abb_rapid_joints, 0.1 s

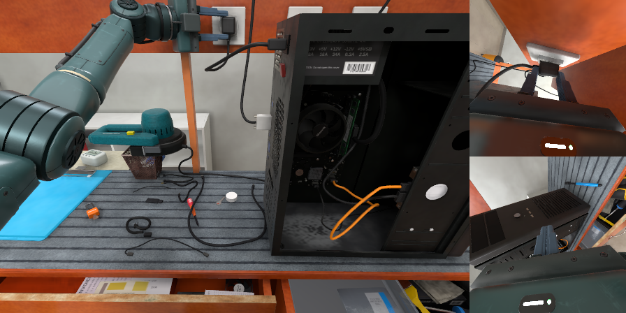R joints 91 115 -70 92 136 -67 -138, 353 -566 1198, 80 37 -47, -42 -20 -88, 0. L joints 102 2 -26 19 97 -56 -144, 729 31 1393, 54 -84 -1, 0 -1 100, 37. Torso joints 409. Base. Head 0 29. Camera 116 0 1365, 88 0 -47, 0 -100 0
T_ROB_R: MoveAbsJ [90.8,114.8,-70.3,92.4,135.6,-66.6,-138.5], vmax, fine, tool0;
T_ROB_R: g_MoveTo 0.0;
T_ROB_L: MoveAbsJ [101.7,2.0,-26.1,18.9,96.6,-56.2,-144.3], vmax, fine, tool0;
T_ROB_L: g_MoveTo 36.7;
Set_torso [409.1];
Set_base [0.0,0.0,0.0];
Set_head [0.1,28.5];

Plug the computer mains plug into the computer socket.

T_ROB_R: MoveAbsJ [90.6,114.3,-70.4,92.2,135.4,-66.4,-138.4], vmax, fine, tool0;
T_ROB_R: g_MoveTo 4.9;
T_ROB_L: MoveAbsJ [106.2,-0.6,-24.9,7.8,97.5,-55.7,-150.7], vmax, fine, tool0;
T_ROB_L: g_MoveTo 0.2;
Set_base [0.1,-0.2,0.0];
